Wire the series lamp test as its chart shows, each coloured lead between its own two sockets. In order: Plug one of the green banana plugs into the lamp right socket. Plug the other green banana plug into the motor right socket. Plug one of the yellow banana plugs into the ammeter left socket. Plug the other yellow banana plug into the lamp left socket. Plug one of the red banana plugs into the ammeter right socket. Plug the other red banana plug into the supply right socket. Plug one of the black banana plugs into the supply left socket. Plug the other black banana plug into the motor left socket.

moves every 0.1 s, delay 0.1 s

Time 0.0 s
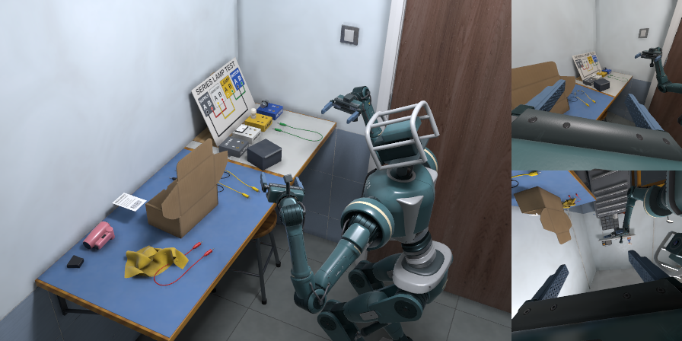C535 R583781751439507421580504440110e647844776 L521774634486507599596524511110e546840561

hold
R500498500 L500498500
R500494500e500494500 L500494500e500494500
R500489500e500489500 L500489500e500489500
R500484500e500484500 L500484500e500484500
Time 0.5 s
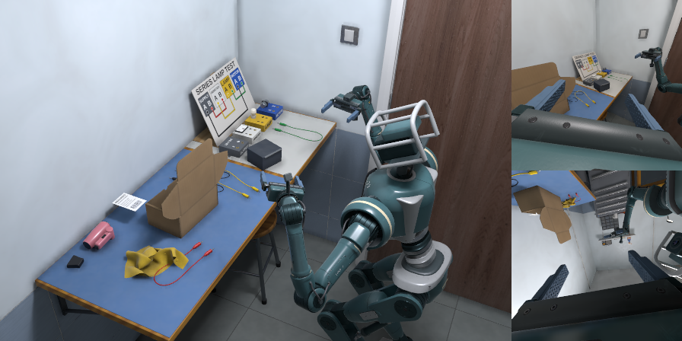C535 R583779751439507421580504440110e646842776 L521772634487507599596524511110e546838561

R500479500e499479501 L500479500e500479499
R500475500e499476501 L500475500e499475499
R500476500e499476501 L500476500e499476499
R500479500e500479500 L500479500e500479500
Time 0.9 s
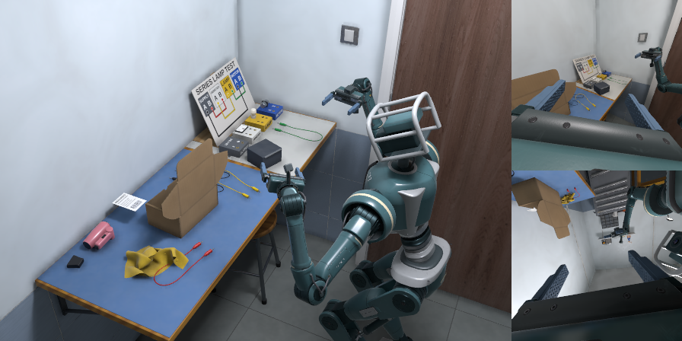C535 R583768751439507421580504440110e646832777 L521761634487507599596524511110e546828560

R500480500e500480500 L500480500e500480500
R500481500e500481500 L500481500e500481500
R500481500e500481500 L500481500e500482500
R500480500e500480500 L500480500e500480500
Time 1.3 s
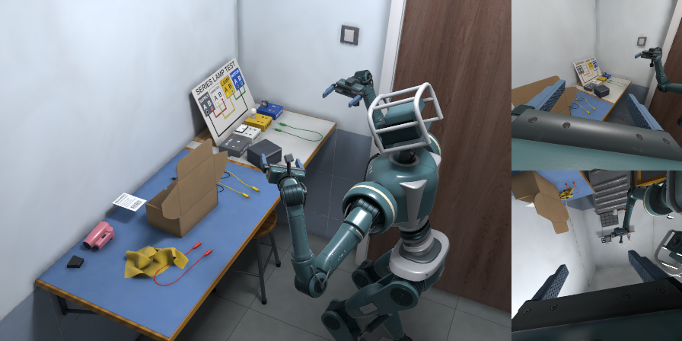C535 R583759751439507421580504440110e646824777 L521752634487507599596524511110e546819560

R500480500e500480500 L500480500e500480500
R500481500e501481500 L500481500e500481500
R500481500e500481500 L500481500e500481500
R500481500e500481500 L500481500e500481500
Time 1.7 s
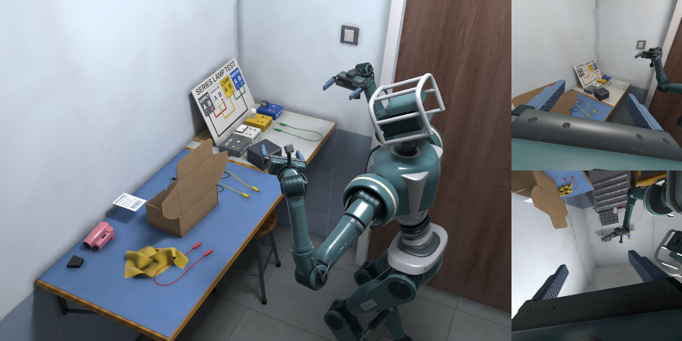C535 R583752751439507421580504440110e646815777 L521745634487507599596524511110e546811560

R500482500e500482499 L500481500e500482501
R500480500e500480500 L500480500e500480500
R500481500e500481500 L500481500e500481500
R500481500e500481500 L500481500e500481500
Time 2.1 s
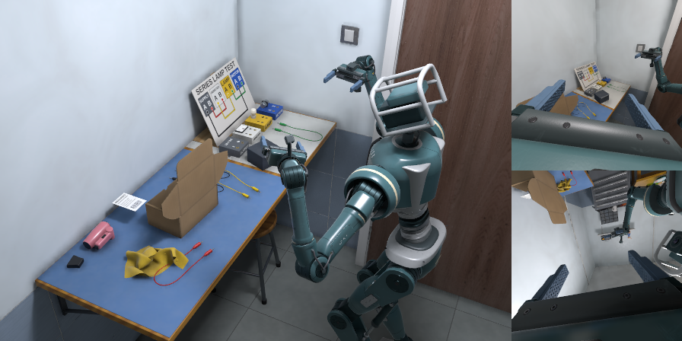C535 R583743751439507421580504440110e646807777 L521736634487507599596524511110e546802560

R500481500e500481500 L500481500e500481500
R500481500e500481500 L500482500e500482500
R500482500e501482500 L500482500e500483500
R500484500e501483499 L500483500e501484501
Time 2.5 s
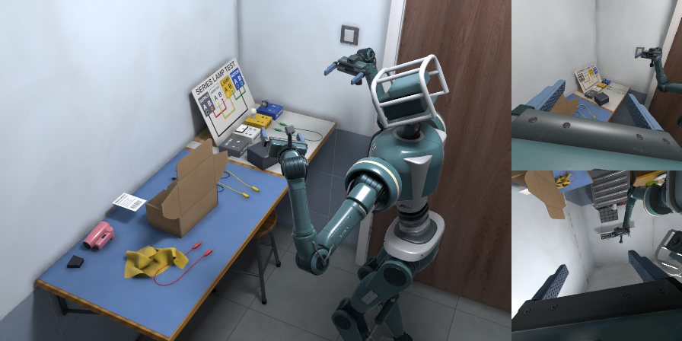C535 R583736751439507421580504440110e646799777 L521729634487507599596524511110e546794560

R500487500e502486498 L500487500e502487503
R500493500e502491498 L500493500e501493502
hold
hold
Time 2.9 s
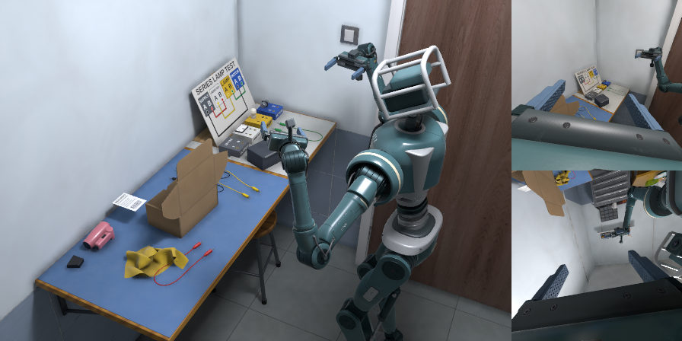C535 R583733751439507421580504440110e647795776 L521725634486507599596524511110e546791561

hold
hold
R500499500
B501499503
B505496513
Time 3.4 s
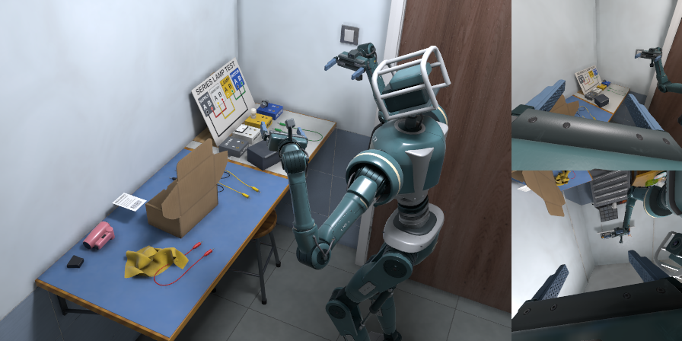C535 R583732751440507421580504440110e646795776 L521725634486507599596524512110e546791561

B511492527
B517488542
B522485555
B527482565
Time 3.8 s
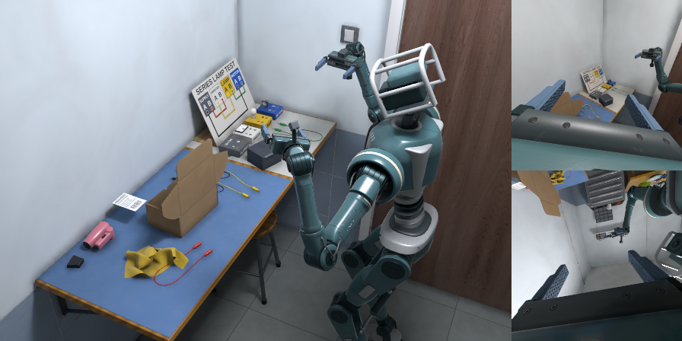C535 R570732751449507414586504449110e629795784 L522725628475507597594524523110e555791558

B529481570
B530480573
B530480572
B528481568
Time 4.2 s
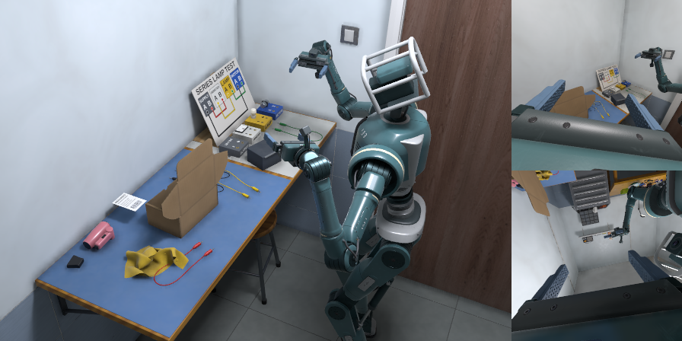C535 R544732748468507405595504469110e596795793 L523725618455507589587524542110e570791557

B524484560
B520487549
B515490536
B508494522
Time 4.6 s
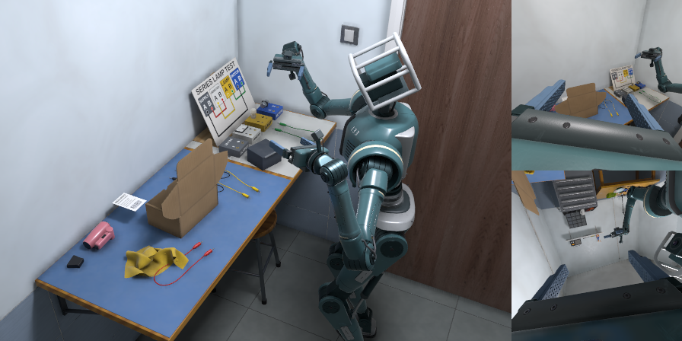C535 R525732743484507402599504484110e571795795 L526725611442507581580524555110e582791557

hold
hold
hold
hold
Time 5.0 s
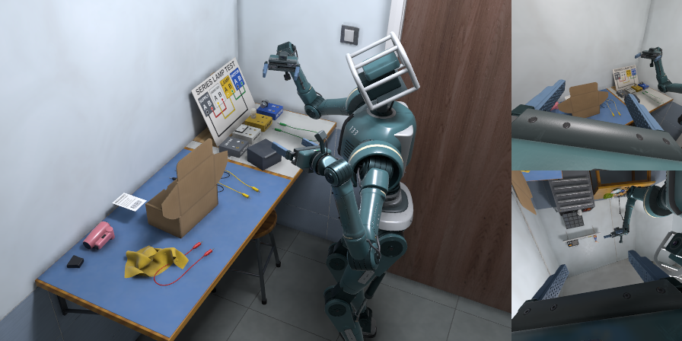C535 R526732742485507401599504485110e569795795 L527725610441507580579524556110e583791557

hold
hold
R501504504503499501460
R502510509506497503460
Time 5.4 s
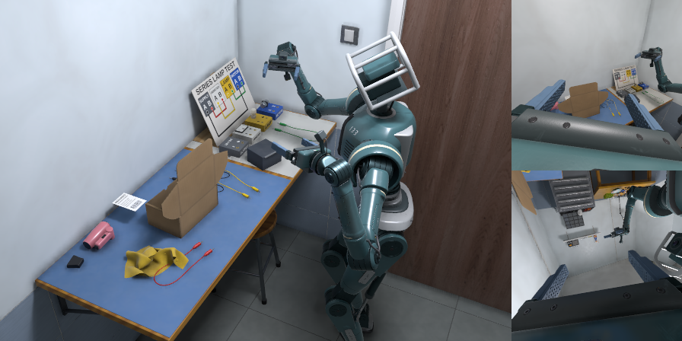C535 R526733743485510402599506486100e569795795 L526725610441507580579524556110e583791557

R503517516509496505460
R504522521512495506460
R505529527515494507460e513492514
R506534532517493508460e524487523
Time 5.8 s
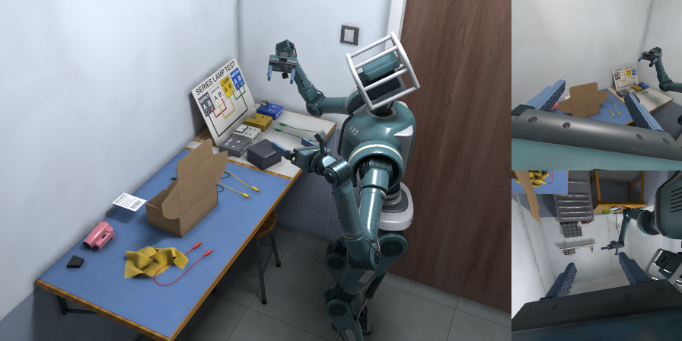C535 R527742751491524403599515494069e572793799 L526725610441507580579524556110e583791557

R507537536517493508460e532482528
R507537537516493508500e536480527
R506538537516493508500e535478524
R506538537517494508500e533478520
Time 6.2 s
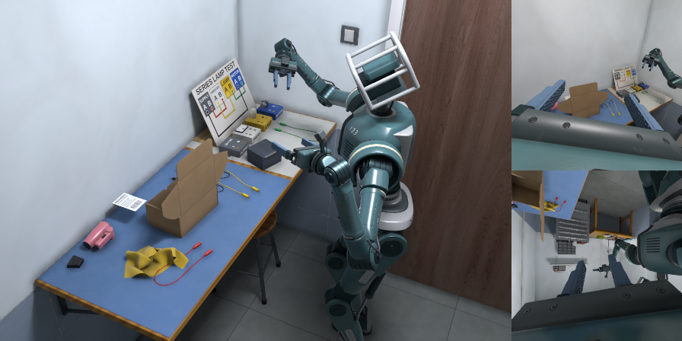C535 R530758767496545411596527509033e586785810 L526725610441507580579524556110e583791557

R506538538517494508500e531476517
R505538538517493509500e529475514
R505538538517493509500e526476511
R505538538517493508500e522483507
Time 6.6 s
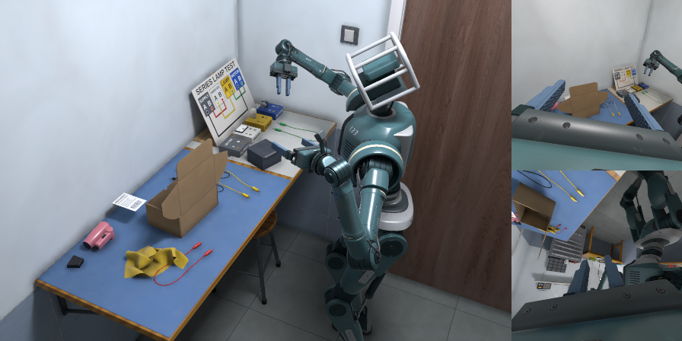C535 R532774783497565424591534525029e599775816 L526725610441507580579524556110e583791557

R505538538517493508500
R505538538517493508500
R504538538517493508500
R504537538517493509500
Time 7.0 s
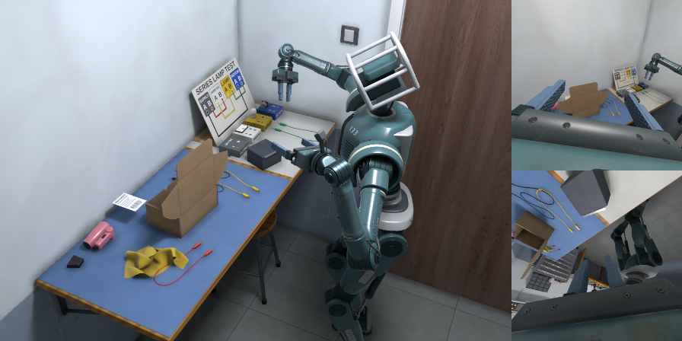C535 R534791799495581442583536543029e606771818 L526725610441507580579524556110e583791557

R504538538517493509500
R504538538517493508500
R503538537517493508500
R502537537517494508500
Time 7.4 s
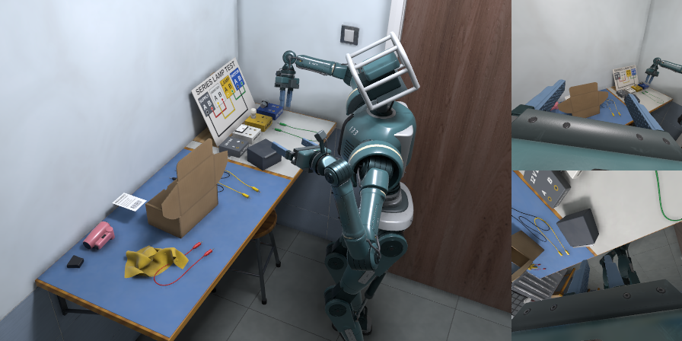C535 R535807816489592463573533559029e613767818 L526725610441507580579524556110e583791557

R502537537516494508500
R502537537516493508500
R502537537517493509500
R502538536517493509500
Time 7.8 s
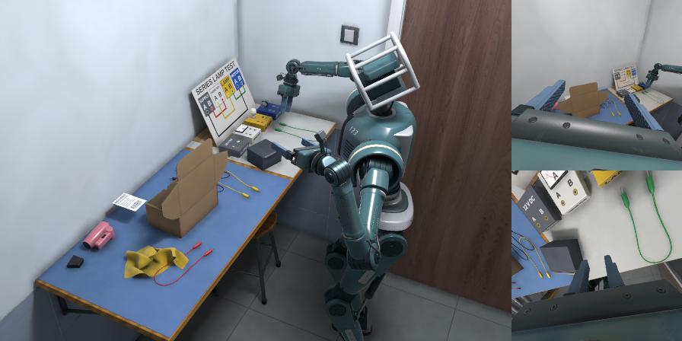C535 R536823831480597484563525573029e618762818 L526725610441507580579524556110e583791557

R501538534517494508500
R499539532517494508500
R498537528517493508500
R497533522516493508500
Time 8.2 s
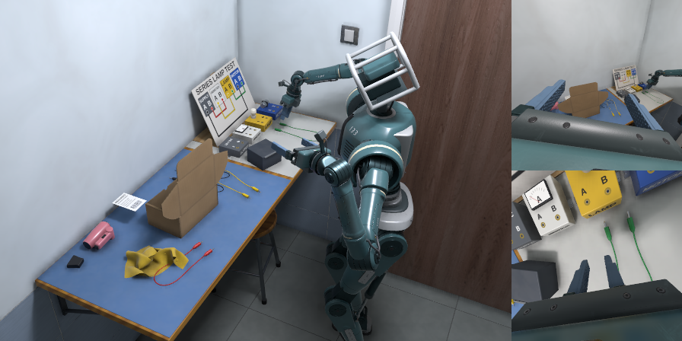C535 R536839845469595505553512584029e619762818 L526725610441507580579524556110e583791557

R495527514514494508500
R494522508513496507500
R495514503509497505500
R496507501505498503500
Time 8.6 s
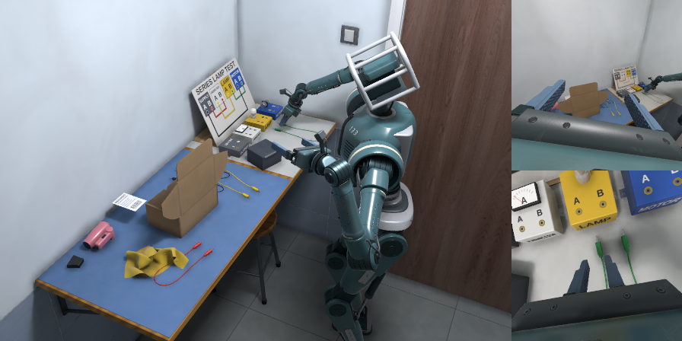C535 R534849850460589520546501589029e619764818 L526725610441507580579524556110e583791557

R498503501503499502500
hold
R500500500500500500500
hold
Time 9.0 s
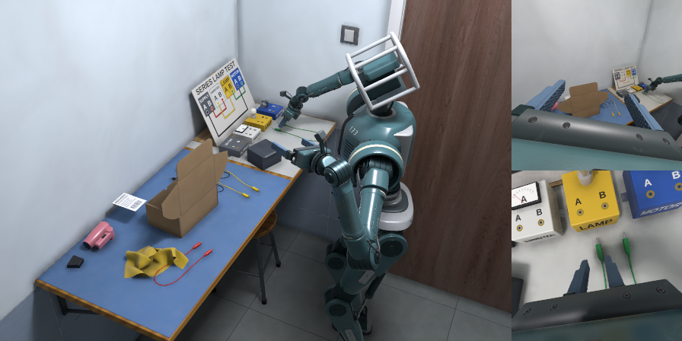C535 R533850850458588521545500589029e619764818 L526725610441507580579524556110e583791557

hold
hold
R497506505500500500494
R494513510
R492517510
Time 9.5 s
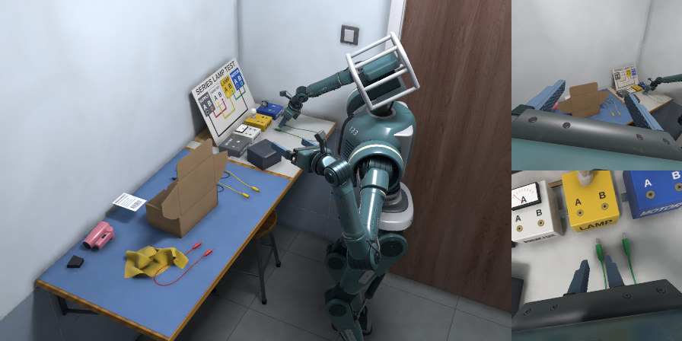C535 R532852852458588521545500589023e617768818 L526725610441507580579524556110e583791557

R491517506
R493513503
R495509502
R498505502
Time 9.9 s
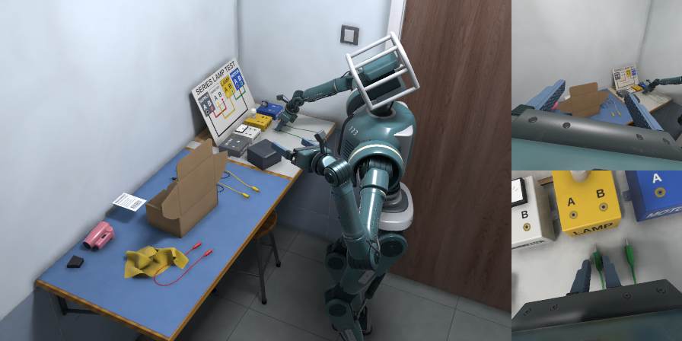C535 R529858854458588521545500589023e614775817 L526725610441507580579524556110e583791557

R499503501
hold
hold
R500500500500500500477
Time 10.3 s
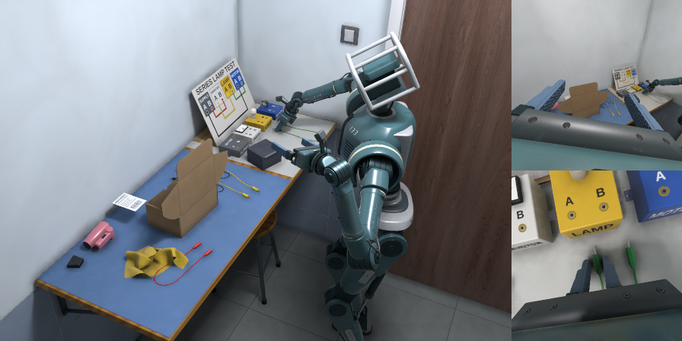C535 R529859854458588521545500589023e614776817 L526725610441507580579524556110e583791557

hold
hold
hold
hold
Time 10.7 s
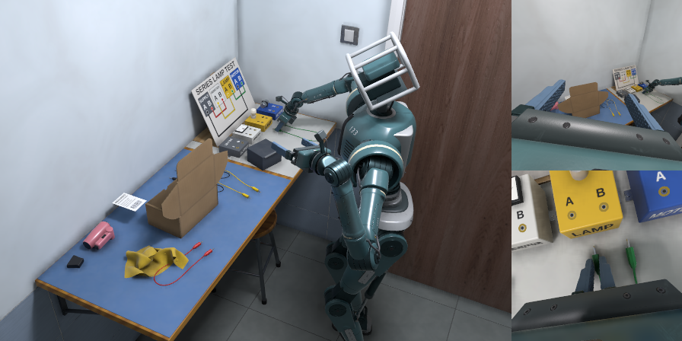C535 R529859854458588521545500589011e614776817 L526725610441507580579524556110e583791557

hold
R500494500500501500500
R500487500499501500500
R499479501497503502500
R498475501495506504500
R494476505492510505500
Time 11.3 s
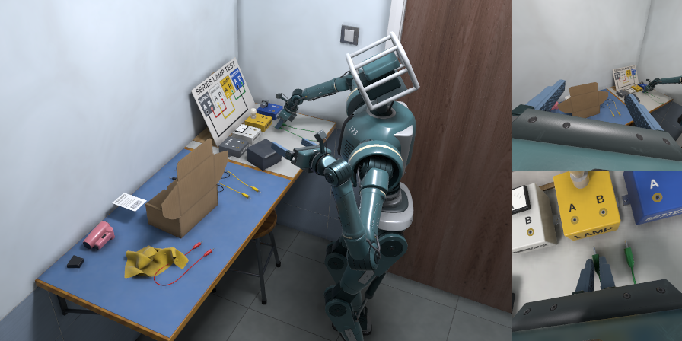C535 R529852854457588520548503587011e616771818 L526725610441507580579524556110e583791557

R489479508490512507500
R487484510489513508500
R488487510489514508500
R492491506489514508500
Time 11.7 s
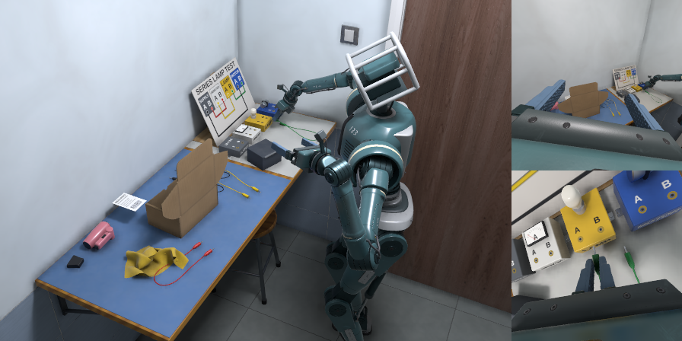C535 R524844858451586515562521576011e615772818 L526725610441507580579524556110e583791557

R495495502489514508500
R498498501488514508500
R498499501488514508500
R498498501489514508500
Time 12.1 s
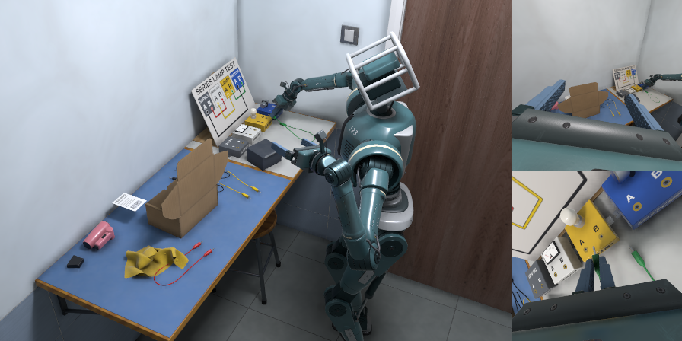C535 R522842859444582512572541556011e615772818 L526725610441507580579524556110e583791557

R498498501489514508500
R498498501488514508500
R498498501488514508500
R498498501489514508500
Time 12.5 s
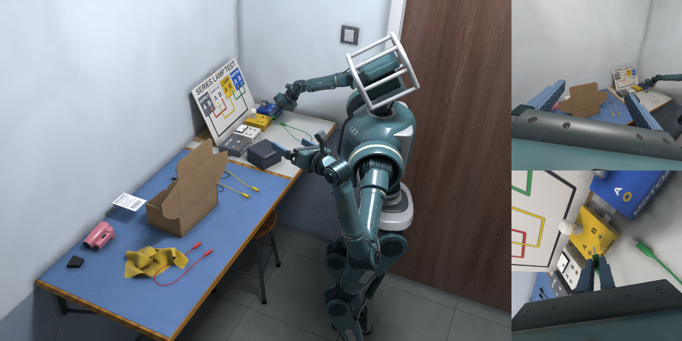C535 R521841859437577510575557532011e616771818 L526725610441507580579524556110e583791557

R498498501489514508500
R498498501489514508500
R497498501489514508500
R498498501488514508500
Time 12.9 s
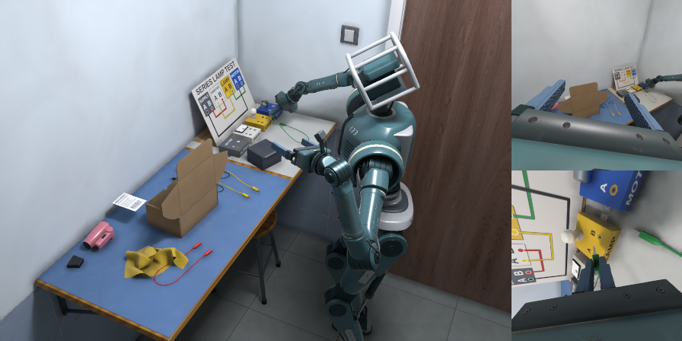C535 R520840860430570512571570502011e617770818 L526725610441507580579524556110e583791557

R498498502488513508500
R498498502489514508500
R498498502489514508500
R498498502489514508500
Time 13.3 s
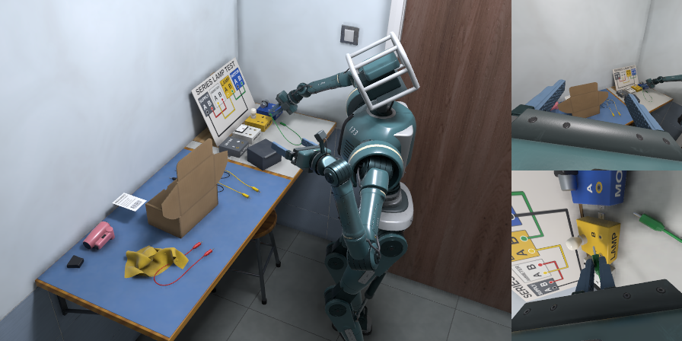C535 R520839860425565515562576479011e618769818 L526725610441507580579524556110e583791557

R498498502489514508500
R499498502488514508500
R499498502488514508500
R498498502489514508500
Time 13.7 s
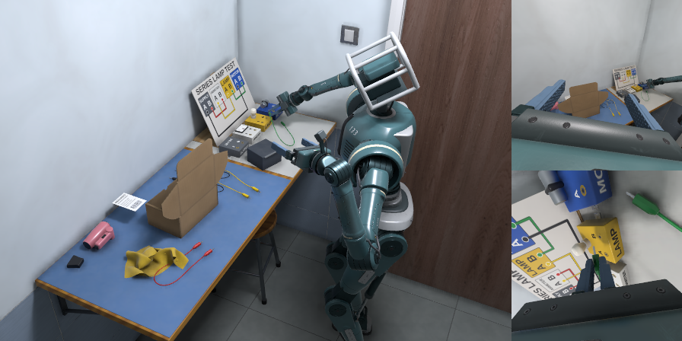C535 R519838861421558520543576452011e619768818 L526725610441507580579524556110e583791557

R498498502489514508500
R499498503489514508500
R499498503489514508500
R499499503489514508500
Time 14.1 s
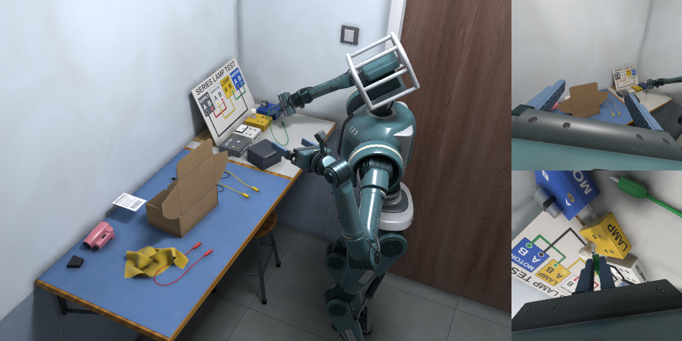C535 R518838862420553527525571435011e620770818 L526725610441507580579524556110e583791557

R499499502488514509500
R499498502488514509500
R499498502488514508500
R498498502489514508500
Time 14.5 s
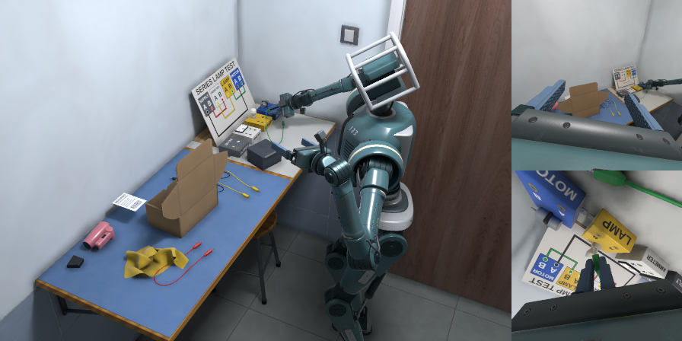C535 R518837863420548536499558419011e622775817 L526725610441507580579524556110e583791557

R499499502489514508500e506517496
R500499503489514508500
R500499503489514508500
R499499502488514508500
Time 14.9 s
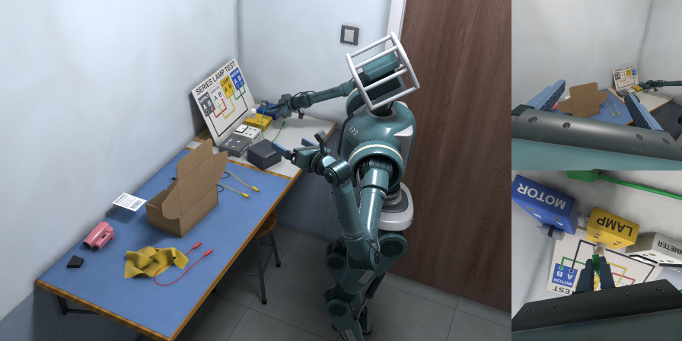C535 R518836864422546543478545413011e625782815 L526725610441507580579524556110e583791557

R498498503488514508500
R496497505489514508500
R494496508489514508500e494519494
R492498510489514508500
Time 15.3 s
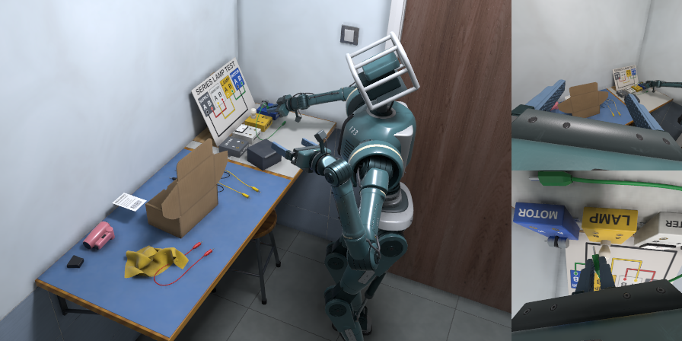C535 R516835867428545552453523415011e624788813 L526725610441507580579524556110e583791557

R491501511489513508500
R494509507490512507500
R498515503491511506500
R501514501494508505500
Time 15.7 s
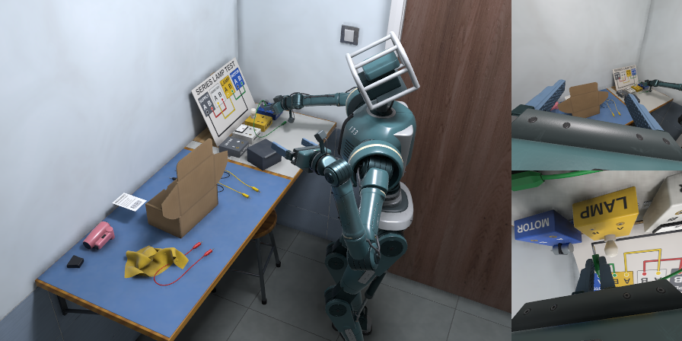C535 R514839870433547557437504423011e619797810 L526725610441507580579524556110e583791558

R501508500496505503500
hold
R500501500
hold
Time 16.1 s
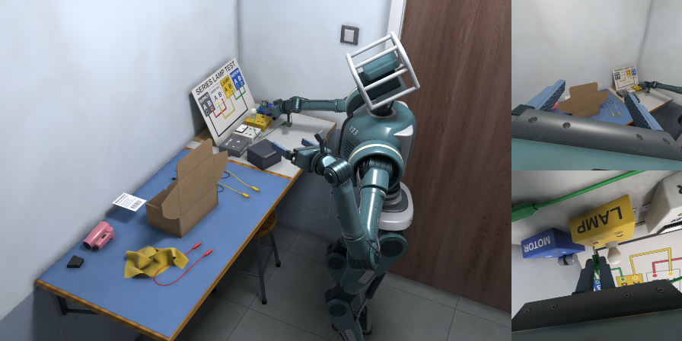C535 R514841870434547559433500425011e618800808 L526725610441507580579524556110e583791557

hold
hold
R502499501
R504499503
R504498503
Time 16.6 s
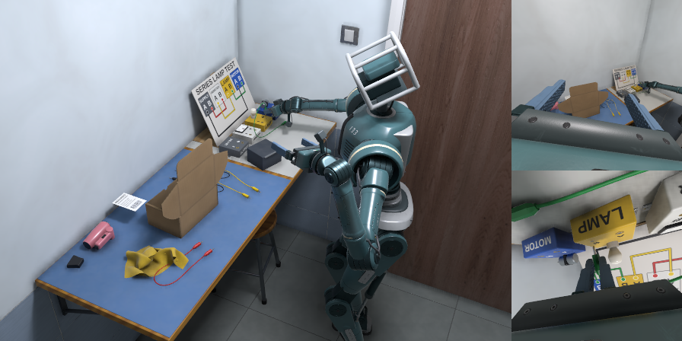C535 R515841871434547559434500425011e619800809 L526725610441507580579524556110e583791557

R504499503
hold
hold
hold
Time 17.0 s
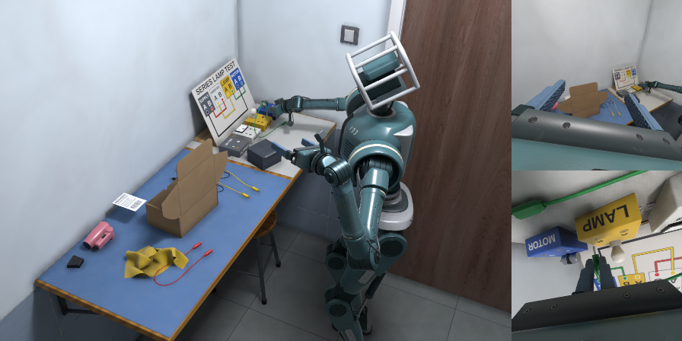C535 R516840871434547559434500425011e619799809 L526725610441507580579524556110e583791557

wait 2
R499501496
R497502493
R498503494
R499504498
R500506500
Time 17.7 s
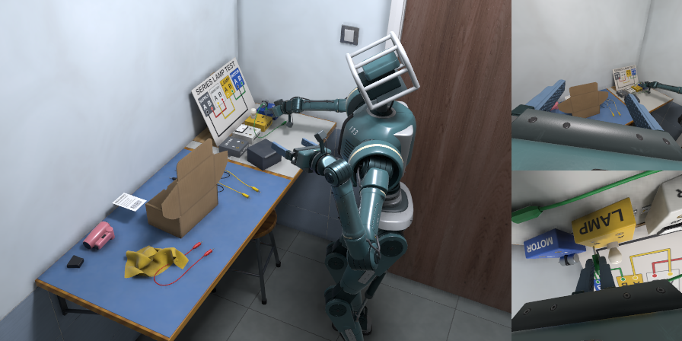C535 R515841869434547559433500425011e619801808 L526725610441507580579524556110e583791557

R500507500
R500508500
R500510500
R500514499499500499500
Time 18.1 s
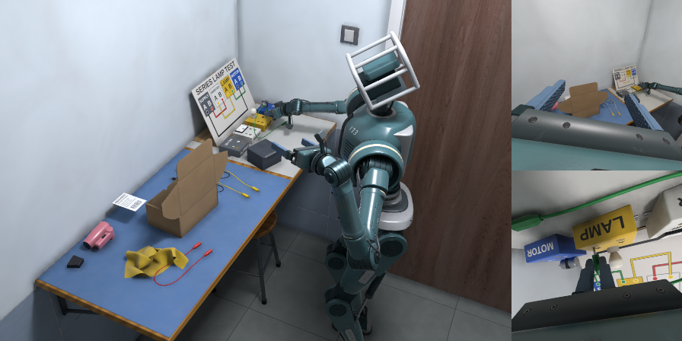C535 R515844869434547559434500425011e618802807 L526725610441507580579524556110e583791558

R501519499498500498500
R501522499497500497500
R502525498496500496500
R502525498495500495500
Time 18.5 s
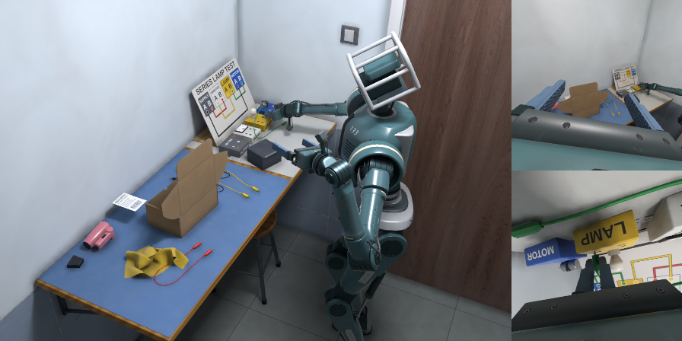C535 R515846869434546559434500425011e617804806 L527725610441507580579524556110e583791558

R501519498496500496500e498503499
R501506499499500498500e501503499
R500497499500500501500
R500495499500500501500
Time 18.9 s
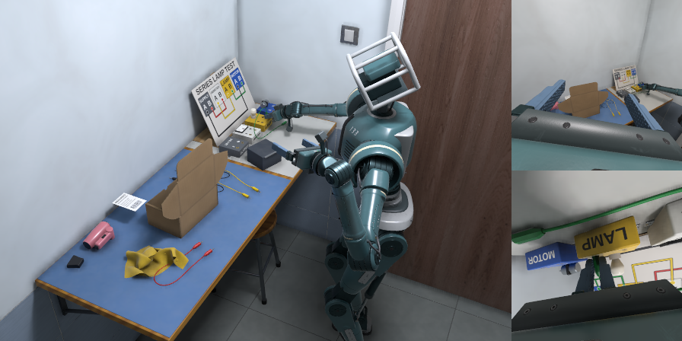C535 R515847869434547559433500425011e618804806 L526725610441507580579524556110e583791557

R500494499
hold
hold
R500494499501500501517
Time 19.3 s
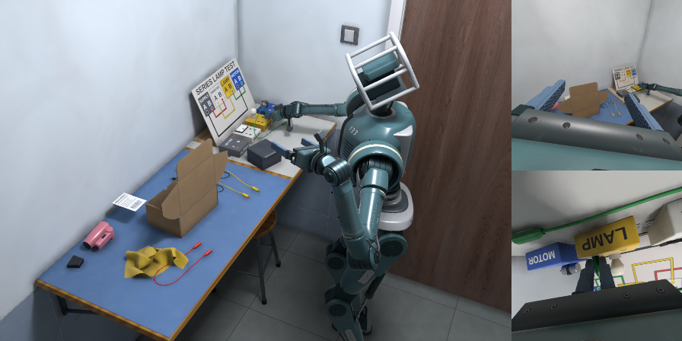C535 R515847869434548559433500425011e618804806 L526725611441508580579524556110e583791557

hold
hold
R500501501
hold
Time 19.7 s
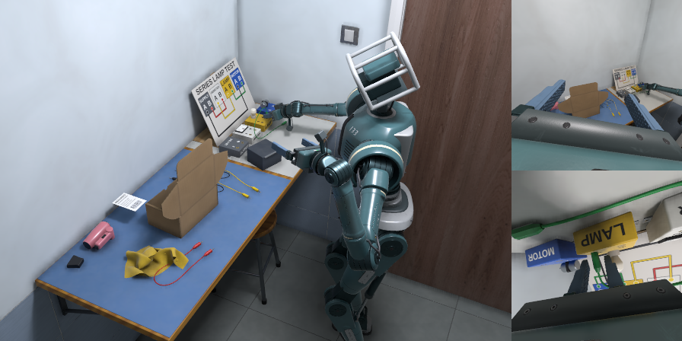C535 R515846869434547559433500425028e618804806 L526725610441507580579524556110e583791557

R502498498
R506496495500501500500
R510494492498504499500
R513493490497508499500
